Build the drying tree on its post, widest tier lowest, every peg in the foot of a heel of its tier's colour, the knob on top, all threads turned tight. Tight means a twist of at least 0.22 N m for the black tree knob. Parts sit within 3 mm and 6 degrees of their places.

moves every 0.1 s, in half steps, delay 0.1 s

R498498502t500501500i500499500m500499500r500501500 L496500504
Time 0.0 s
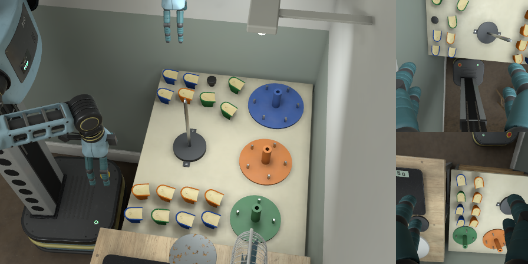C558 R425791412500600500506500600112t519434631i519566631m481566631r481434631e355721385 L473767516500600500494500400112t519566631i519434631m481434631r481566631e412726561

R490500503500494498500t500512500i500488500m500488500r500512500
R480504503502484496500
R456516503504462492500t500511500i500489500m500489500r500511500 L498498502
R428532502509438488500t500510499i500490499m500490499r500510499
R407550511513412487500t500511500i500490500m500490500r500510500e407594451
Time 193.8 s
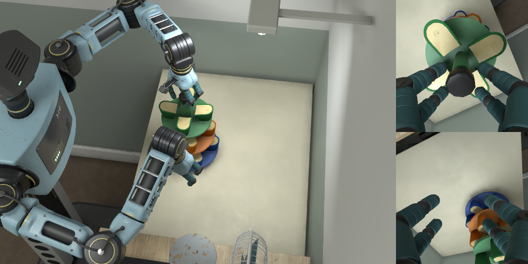C558 R476821419509599515413500550055t519464631i519536631m481536631r481464631e432792350 L477810479500600500420500560039t519528632i519472631m481473631r481526631e437777540

L496498498500354500500i500503500m500501500r500499500
L496498498500350500500
L496498498500350500500m500501500
L498498498502350500500
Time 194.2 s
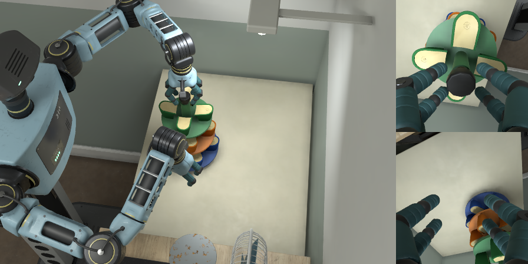C558 R476821419509599515413500550055t519464631i519536631m481536631r481464631e432792350 L477810479500600500403500477035t519526632i519474631m481474631r481526631e437776541

L498500498502350500500
L498500498502348498500
L496498498500348498500e500492498
L496498500500348498500
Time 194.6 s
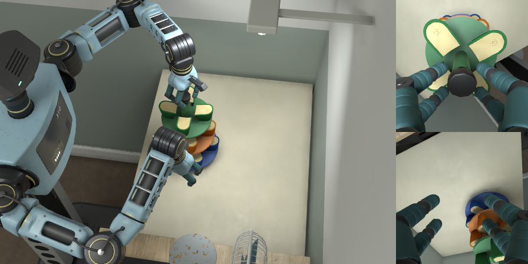C558 R476821419509599515413500550055t519464631i519536631m481536631r481464631e432792350 L477810479500600500441500419035t519526632i519474631m481474631r481526631e437776540

L496498500500350500500
L498498500500350500500
L498498498500348500500
L498498498502348500500
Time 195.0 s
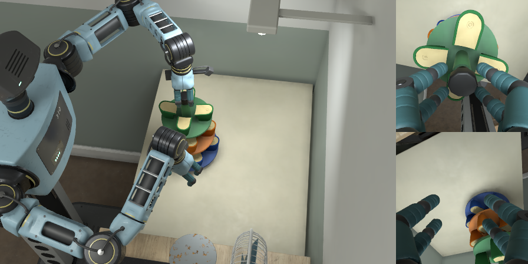C558 R476821419509599515413500550055t519464631i519536631m481536631r481464631e432792350 L477810479500600500517500401035t519526632i519474631m481474631r481526631e436775541

L496498498502348500500e500494500
L496498498502350500500
L496498498500350500500
L498498498500348500500
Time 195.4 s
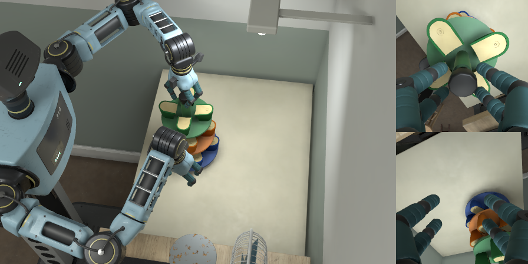C558 R476821419509599515413500550055t519464631i519536631m481536631r481464631e432793350 L477810479500600500588500453035t519526632i519474631m481474631r481526631e436774541

L498500498500348500500
L498500500502348500500e500494500
L496500498502348500500
L496498498502348500500
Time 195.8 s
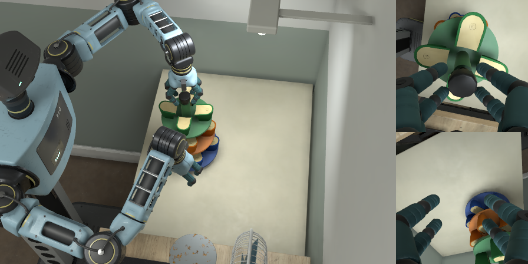C558 R476821419509599515413500550055t519464631i519536631m481536631r481464631e432792350 L477810479500600500598500522035t519526632i519474631m481474631r481526631e436774541

L496498498500350500500
L498498498500350500500
L498498500500352500500e500492498
L498498500500368500500
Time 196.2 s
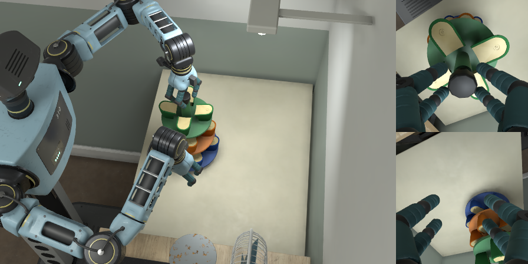C558 R476821419509599515413500550055t519464631i519536631m481536631r481464631e432792350 L477810479500600500552500585035t519526632i519474631m481474631r481526631e436773541

L498498500500392500500
L498498498500430498500
hold
hold
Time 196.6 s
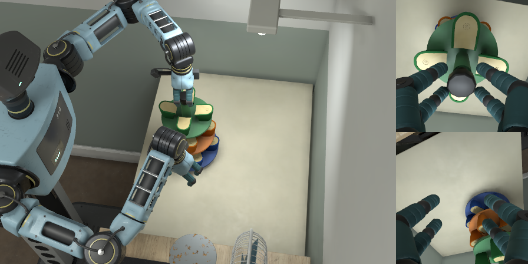C558 R476821419509599515413500550055t519464631i519536631m481536631r481464631e432793350 L477810479500600500499500600035t519526632i519474631m481474631r481526631e436772541

hold
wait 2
Lt500494500i500506500m500506500r500493500
Li500511500m500511500r500489500
Lt500494500r500494500
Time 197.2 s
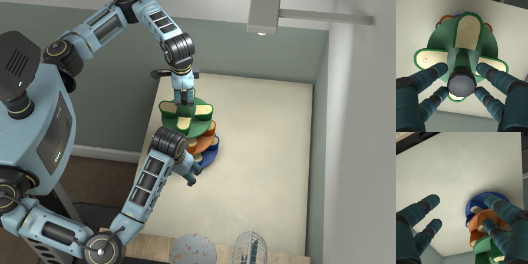C558 R476821419509599515413500550055t519464631i519536631m481536631r481464631e432793350 L477810479500600500496500600033t519525632i519475631m481475631r481525631e436772541

Lt500494500i500505500m500506500r500494500
Lt500496498i500504498m500504498r500495498
L496498500500504500500t500489495i500516493m500516493r500482493
L496498500500526500500t500484493i500525488m500525488r500473487
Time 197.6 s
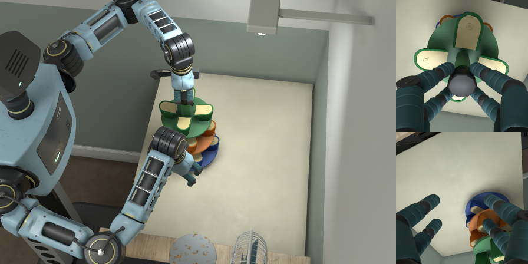C558 R476821419509599515413500550055t519464631i519536631m481536631r481464631e432793350 L477810479500600500496500600018t519517631i519483631m481483631r481518632e436772541

L496498500500552500500t500485494i500525488m500525488r500473487
L496498500500588500500t500488495i500523489r500475487
L496498500500616500500i500521489
L496496498500634500500i500522489r500475487e504502496
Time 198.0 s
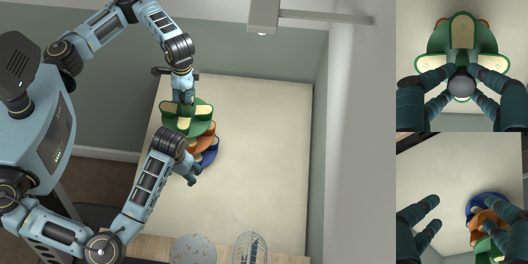C558 R476821419509599515413500550055t519464631i519536631m481536631r481464631e432793350 L477810479500600500517500598011t519513629i519486630m481485630r481516631e436773541

L496496498500642500500t499487494i500524487m500526486r500472485
L496496500500646500500t499486493i500527485m500527485r500471484
L496496500500646500500t499485493
L496496500500648500500
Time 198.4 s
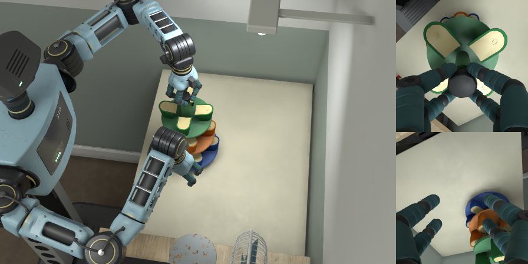C558 R476821419509599515413500550055t519464631i519536631m481536631r481464631e432792350 L477810479500600500584500554011t520513629i519486630m481487630r481515630e436773541

L496496500500648498500e502502498
L496496500500648498500
L496496500500648498500
L496496500500646500500
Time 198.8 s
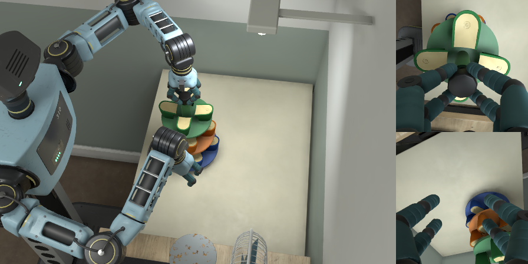C558 R476821419509599515413500550055t519464631i519536631m481536631r481464631e432792350 L477810479500600500599500488010t520513629i519486630m481487630r481514630e436774541

L496496500500646500500
L496496500500648500500t498486494i501526486m501525486e502500498
L496496500500648500500
L496496498500648500500
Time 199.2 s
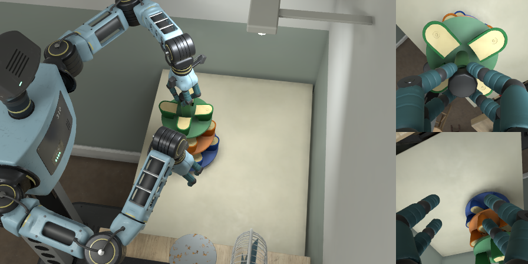C558 R476821419509599515413500550055t519464631i519536631m481536631r481464631e432792350 L477810479500600500562500422010t520513629i519486630m481487630r481514630e436775541

L496496498500648500500t498487494i501525486m501524486r501473485
L496496498500648500500
L496496498498648500500
L496496498498648500500e500500500
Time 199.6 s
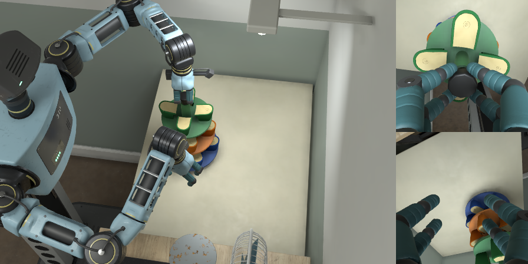C558 R476821419509599515413500550055t519464631i519536631m481536631r481464631e432792350 L477810479500600500488500401011t520513629i519486630m481487630r481514630e437775541

L496496498500648500500
L494496498500646500500
L494496498500644500500
L494496498500628500500
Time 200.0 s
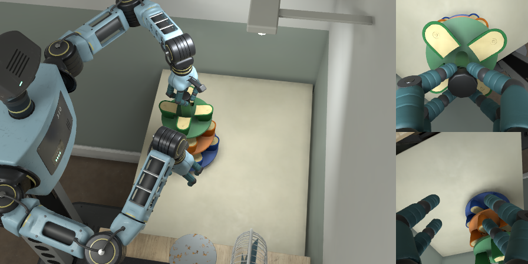C558 R476821419509599515413500550055t519464631i519536631m481536631r481464631e432793350 L478810479500600500422500438011t520513629i519486630m481487630r481514630e437775541

L494496500500610500500i501525486m501524487r501473485
L494496500500588500500i501526486m501524487r501472485
L494496500500572500500i501526486m501524487r501472485
L494496500500564500500i501526486m501523487r501473485
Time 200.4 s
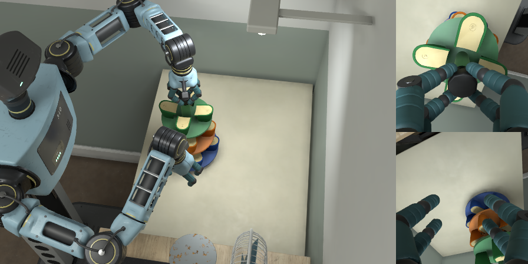C558 R477821419508599515413500550055t519464631i519536631m481536631r481464631e432793350 L478810479500600500400500495010t520512629i519486630m481488629r481514630e437776541

L494496498500560500500t498489495i501524487m501522488r501474486
L494496498500558500500t497490496i502524488m502521489r502475487
L494496498500556500500t497491496i502523488m502520489r502476487
L494496498500542500500t497492497i502522489m502518490r502477488
